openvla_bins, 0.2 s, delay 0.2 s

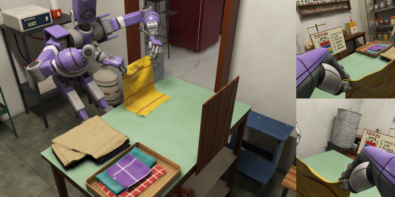R -134 -152 1582, 42 58 70, 88 -8 -46, 0, tips 15 43 125, 22 51 126, 3 50 126, -12 47 122. L 21 -248 1726, -21 97 12, -44 -20 87, 0, tips 16 -42 125, 22 -51 126, 7 -50 127, -12 -47 121. Base. Camera 1766, -2 -84 -54

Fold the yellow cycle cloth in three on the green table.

138 136 122 126 128 127 0 128 128 128 128 128 128 128 128 128 128 128 128 139 136 121 128 129 127 0 128 128 128 128 128 128 128 128 128 128 128 128 128 128 128
